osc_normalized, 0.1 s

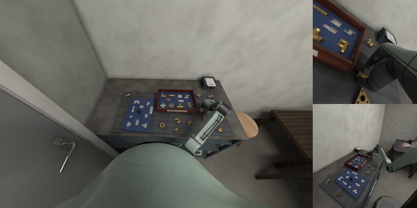R 560 -390 835, 4 -1 -100, 98 -21 4, 6, tips 20 37 148, 21 72 149, 8 52 86, -13 49 76. Base. Camera 104 -2 1544, 60 -2 -80, -3 -100 0

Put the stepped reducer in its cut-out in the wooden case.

[0.000, 0.000, 0.000, 0.000, 0.000, 0.000, 1.00, 0.000, 0.000, 0.000, 0.000, 0.000, 0.000, 0.000, 0.000, -0.007, 0.000, 0.000, 0.000, 0.000, 0.000, 0.000]
